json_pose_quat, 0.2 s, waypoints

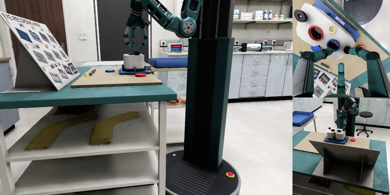R 247 -270 1014, 4 -7 -100, 62 78 -3, 50, tips 0 -34 152, 28 16 152, -28 16 152. Base. Camera 1046 402 1014, -77 -58 -26, -60 80 -1
{"arm": {"position": [0.247, -0.270, 1.014], "rotation": [0.031, 0.329, 0.943, -0.027], "gripper": 0.050, "thumb": [0.000, -0.034, 0.152], "index": [0.028, 0.016, 0.152], "middle": [-0.028, 0.016, 0.152]}, "base": [0.000, 0.000, 0.000]}

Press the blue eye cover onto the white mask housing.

{"arm": {"position": [0.255, -0.314, 1.015], "rotation": [0.011, 0.337, 0.941, -0.009], "gripper": 0.063, "thumb": [0.000, -0.040, 0.152], "index": [0.034, 0.020, 0.152], "middle": [-0.034, 0.020, 0.152]}}
